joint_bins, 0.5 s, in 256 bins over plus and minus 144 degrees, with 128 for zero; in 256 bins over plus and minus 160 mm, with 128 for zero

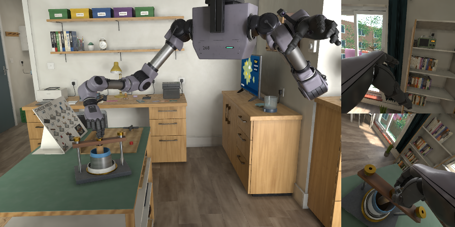R joints 18 34 79 65 -82 -63, 503 -427 197, -1 -1 -100, 54 84 -1, 19, tips 15 32 123, 22 65 125, 5 67 125, -11 40 63, -27 38 57. L joints 19 38 126 2 -74 80, 566 430 598, 79 -15 -59, -46 -78 -42, 96, tips 15 12 123, 26 -105 124, 5 -106 125, -16 -106 122, -40 -102 103. Torso joints 803. Base. Camera 1455 509 607, -84 -48 -24, -49 87 -2

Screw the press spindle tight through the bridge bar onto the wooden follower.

118 119 142 86 140 189 12 128 128 128 128 128 128 128 128 128 128 128 125 128 128 126 128 128 128 128 128 128 255 128 128 128 128 128 128 128 128 128 128 128 128 128 128 128 128 128 128 128
